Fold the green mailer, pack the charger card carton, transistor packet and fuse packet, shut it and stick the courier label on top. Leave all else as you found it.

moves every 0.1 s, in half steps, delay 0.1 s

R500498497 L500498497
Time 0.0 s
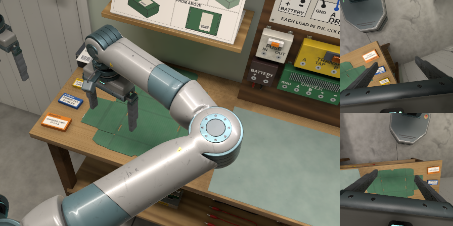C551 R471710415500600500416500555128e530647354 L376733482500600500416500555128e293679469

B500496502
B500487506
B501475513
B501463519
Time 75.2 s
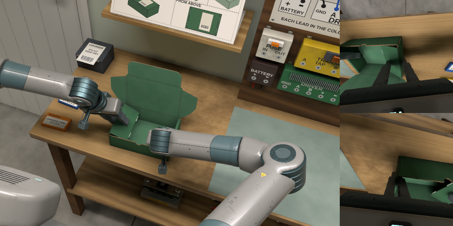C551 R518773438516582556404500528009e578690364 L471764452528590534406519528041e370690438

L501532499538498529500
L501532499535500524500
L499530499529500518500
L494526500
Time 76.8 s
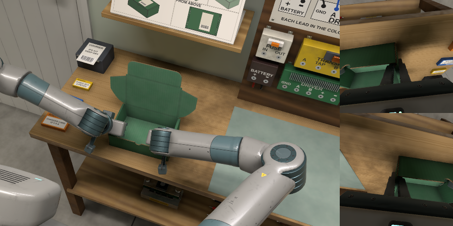C551 R517773438516582556404499528009e578690364 L468772453517582555404500529015e378693439

L499498499500500500492
L500498497500500500495
L501498499500500500495
hold
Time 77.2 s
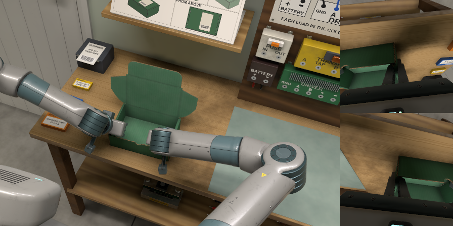C551 R518773438516582556404500528009e578690364 L467772453516582555404499528009e379693439

hold
hold
hold
hold
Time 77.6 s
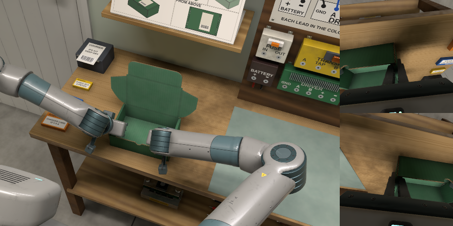C551 R518773438516582555404500528009e578690364 L467772453515582556404499528008e379693439

hold
hold
R499500499500500500521
hold
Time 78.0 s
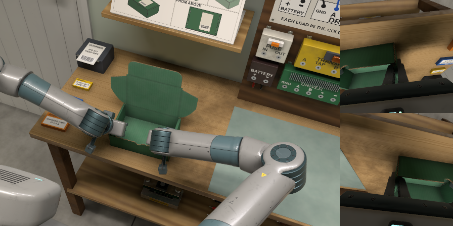C551 R518773438516582555404500528014e578690364 L467772453515582555404499528008e379693439

hold
R501498499
R500494494
R495470479
R490442461
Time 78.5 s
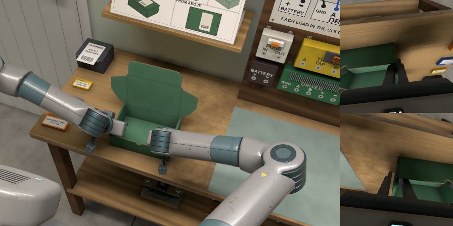C551 R518773438516582555404500528030e578690364 L468772453516582555404499529008e379693439

R482412443
R478400437499502501500
R476416464492504512500e506444484
R472442504487506523494e500460492
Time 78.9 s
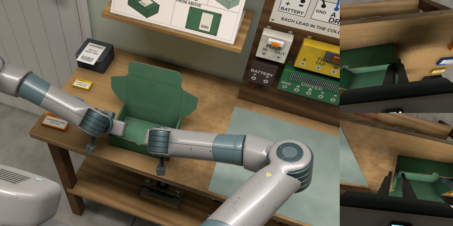C551 R515760430516582555404499528030e580681361 L468772453516582555404499529008e379693439

R471464535483510533500
R467472551482512538493
R459474554481512539500
R449476556479514538494 L500496497
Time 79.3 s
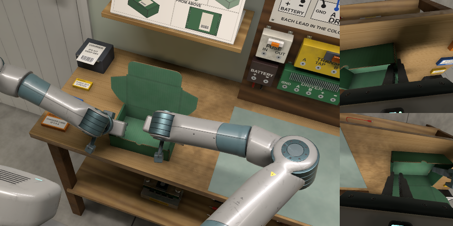C551 R511754435504588547407486534017e579678361 L468772453516582555404499528008e379693439

R430480553475518531500
R415486550471522523500
R399492543470526516500
R389494540467526510497
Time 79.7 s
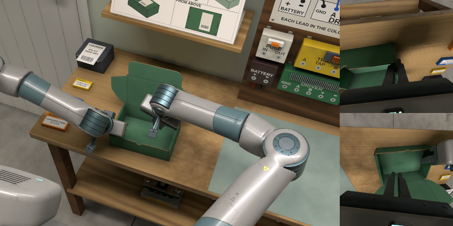C551 R500752444494594534414477546011e569678371 L468772453516582555404499528008e379693439

R386496537466528507500
R384498536465526506500
R383500534465528506500
R387506533468526506495
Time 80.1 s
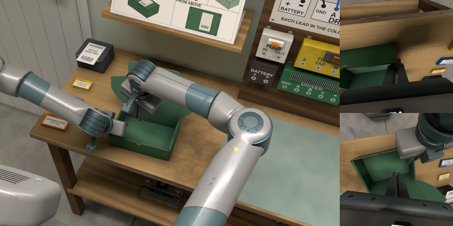C551 R482751450493598517423484562005e549679385 L467772453516582555404499528008e379693439

R411522524475520504500e385524553 L500500497
R440540516483514504500e420530535 L500504497
R469550507
R487550502
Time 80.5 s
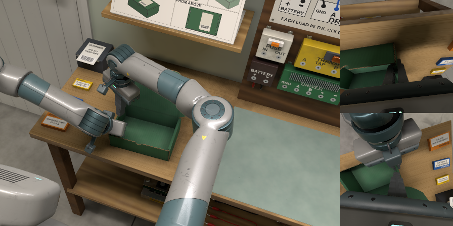C551 R469755454492600503431492572000e533683392 L467773453516582555404500529008e379693439

R497546500
R501540499
R501540499
hold
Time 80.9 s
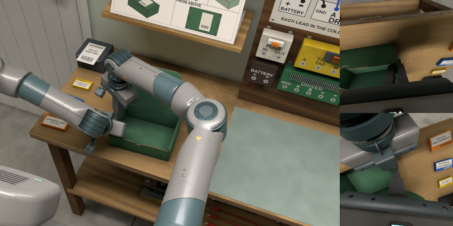C551 R468759455491600503432492573000e533684392 L467773453516582555404500529008e379694439

hold
hold
R501540499 L501500499500500500508
R501542499
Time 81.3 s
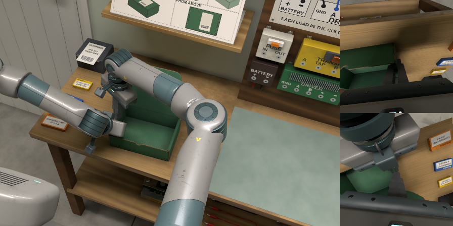C551 R468759455491600503432492572000e533685392 L467773453516582555404500529009e378694439

L501498499500500500508
L501498499
hold
hold
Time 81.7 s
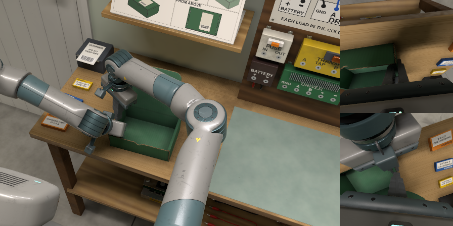C551 R468760455491600503432492572000e533685392 L467773453517582555404500529010e378694439

hold
R500510500 L501498499500500500521
R504484498
R526456492500496500500
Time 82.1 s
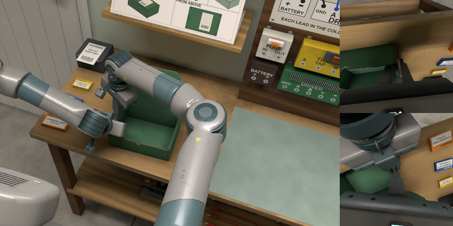C551 R468760455491600503432492572000e533685392 L467773453517582555404500529031e378694439

R553430483501492501500
R583426467504490504500
R605440455508490510500 L500492492
R615460445508500515500 L496478483
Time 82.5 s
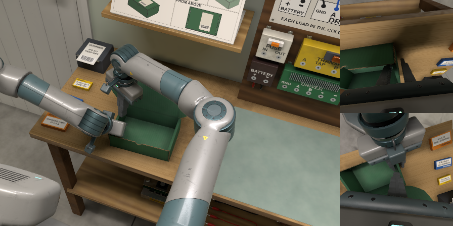C551 R476751452490599504429491570000e545680387 L467773453517582555404500529031e378694439

R619470440511508521510 L493458469
R616472435511516524508 L486430453
R613472432513520525510e647516385 L477410442499500501500
R613472432511522526500e638514374 L455406451490500505500
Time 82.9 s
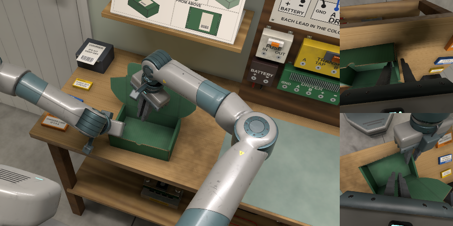C551 R494747443480597510434479572008e569681372 L466766449517582555404500529031e377688438

R613472432511522526505e628522367 L429414471481500507513
R611474433511522526500e616528362 L404430496472500510500
R611474433511522526504e606532356 L389444516467500510531
R611472433513522528500e593530352 L380454529464500510500
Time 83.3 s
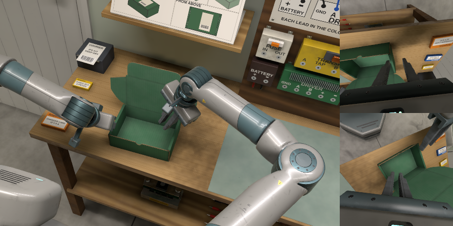C551 R512742433468593520447465577019e589684350 L455753444514587547404500529058e363678435

R613472432513522528504 L380458532462500509518
R613472432514522526500 L391462528467500510500
R611474433513522525507 L410468522471500509511
R599476441511518524500 L441478514
